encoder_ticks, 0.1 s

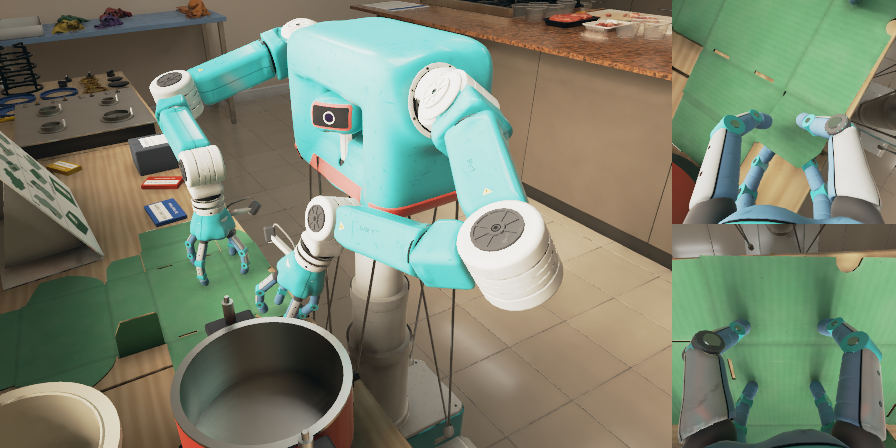R joints 76 20 -82 94 76 -80 46, 378 -3 15, 0 1 -100, 73 68 1, 95, tips 0 -54 123, 54 0 123, 0 55 123, -55 0 123. L joints 43 72 -69 142 40 -60 157, 336 216 32, 38 -30 -88, -38 -91 15, 35, tips 0 27 123, 26 0 123, 0 -21 121, -25 0 123. Torso joints 483. Base. Camera 563 896 607, -39 -77 -50, -88 47 -4
2916,2280,1115,3123,2912,1134,2575,95,0,-54,123,54,0,123,0,55,123,-55,0,123,2537,2872,1258,3659,2500,1371,3832,35,0,27,123,26,0,123,0,-21,121,-25,0,123,483,0,0,2048

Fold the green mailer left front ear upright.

2907,2270,1102,3111,2898,1144,2577,95,0,-54,123,59,0,124,0,55,123,-48,0,124,2589,2879,1257,3661,2585,1378,3826,28,0,27,123,26,0,123,0,-14,120,-25,0,122,483,0,0,2048
